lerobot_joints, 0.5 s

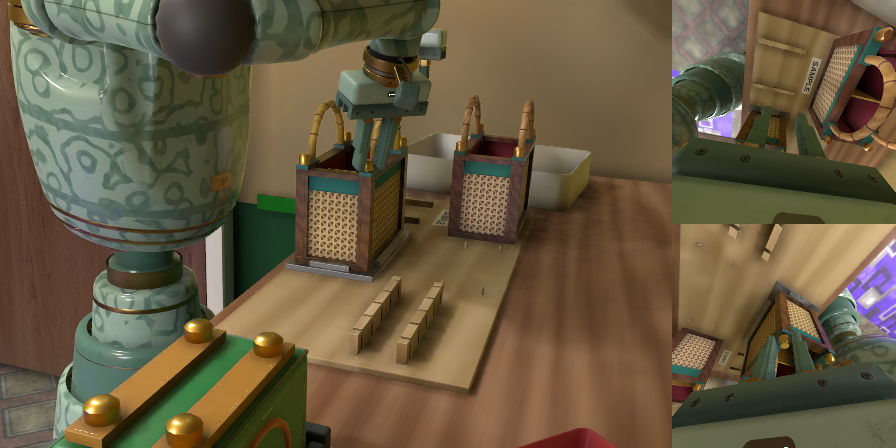R joints 93 28 -85 104 -111 104 84, 418 -53 179, -22 19 -96, -66 -75 0, 22. L joints 82 59 -63 131 141 -133 33, 375 242 215, 1 0 -100, 100 6 1, 33. Torso joints 307. Base. Camera 753 -988 406, -36 88 -31, 92 39 3
{"right_j1.pos": 93.1, "right_j2.pos": 28.1, "right_j3.pos": -84.8, "right_j4.pos": 103.5, "right_j5.pos": -111.4, "right_j6.pos": 103.9, "right_j7.pos": 83.8, "right_grip.pos": 20, "left_j1.pos": 82.0, "left_j2.pos": 58.6, "left_j3.pos": -63.0, "left_j4.pos": 130.8, "left_j5.pos": 140.6, "left_j6.pos": -132.9, "left_j7.pos": 32.7, "left_grip.pos": 30, "t1.pos": 307.0, "forward.pos": 0.0, "left.pos": 0.0, "turn_left.pos": 0.0}

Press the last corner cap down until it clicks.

{"right_j1.pos": 100.6, "right_j2.pos": 23.3, "right_j3.pos": -90.3, "right_j4.pos": 109.7, "right_j5.pos": -121.2, "right_j6.pos": 108.0, "right_j7.pos": 93.3, "right_grip.pos": 20, "left_j1.pos": 82.1, "left_j2.pos": 58.5, "left_j3.pos": -63.0, "left_j4.pos": 130.7, "left_j5.pos": 140.6, "left_j6.pos": -132.9, "left_j7.pos": 32.7, "left_grip.pos": 30, "t1.pos": 307.0, "forward.pos": 0.1, "left.pos": 0.1, "turn_left.pos": 0.0}
